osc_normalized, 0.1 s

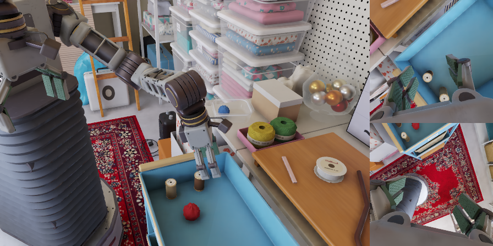R 467 -223 344, 0 0 -100, 0 -100 0, 112. L 733 40 104, 26 13 -96, 36 -93 -3, 76. Camera 912 -509 620, -35 75 -56, 91 42 0

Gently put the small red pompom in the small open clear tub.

[0.000, 0.000, 0.000, 0.000, 0.000, 0.000, -1.00, -0.029, -0.098, -0.015, -0.029, 0.054, -0.056, -0.35]
